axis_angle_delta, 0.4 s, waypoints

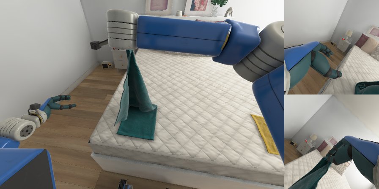R 602 152 536, 65 12 -75, 74 14 66, 0, tips 13 38 124, 21 47 125, 2 49 125. L 473 463 258, 74 -53 -42, -58 -81 0, 70, tips 15 -5 124, 21 -89 126, 4 -90 125. Base. Head 9 41. Camera 136 16 664, 74 11 -66, 15 -99 0

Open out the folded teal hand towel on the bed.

right position: 1.9 -1.9 10.1; rotation: 0.16 -0.98 -0.08 12.1; thumb: 0.7 3.7 -2.0; index: -0.4 -2.3 -1.4; middle: 0.3 -1.2 -0.7
left position: -1.1 -3.1 -2.4; rotation: -0.58 -0.68 -0.44 2.2; gripper: 7.0; thumb: 0.0 0.0 0.0; index: 0.0 0.0 0.0; middle: 0.0 0.0 0.0
base: 0.0 0.0 0.0
